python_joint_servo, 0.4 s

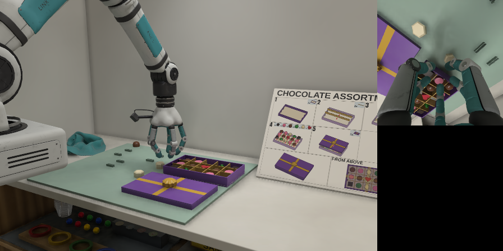R joints -7 41 98 0 41 12, 612 66 72, 0 0 -100, 100 -8 0, 44, tips 0 -30 147, 29 -9 146, 18 24 146, -18 25 146, -29 -9 146. Torso joints 734. Base. Camera -185 -714 401, 74 64 -21, 65 -76 -1
arm.servo_j([-0.119, 0.707, 1.716, -0.003, 0.719, 0.205])
arm.gripper.move(0.044)
arm.move_thumb(0.000, -0.030, 0.147)
arm.move_index(0.029, -0.009, 0.146)
arm.move_middle(0.018, 0.024, 0.146)
arm.move_ring(-0.018, 0.025, 0.146)
arm.move_little(-0.029, -0.009, 0.146)
torso.move(0.734)
base.move(0.000, 0.000, 0.000)

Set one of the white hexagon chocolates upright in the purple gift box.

arm.servo_j([-0.180, 0.725, 1.690, 0.002, 0.728, 0.267])
arm.gripper.move(0.036)
arm.move_thumb(0.000, -0.026, 0.146)
arm.move_index(0.025, -0.009, 0.145)
arm.move_middle(0.016, 0.022, 0.145)
arm.move_ring(-0.016, 0.023, 0.146)
arm.move_little(-0.025, -0.008, 0.146)
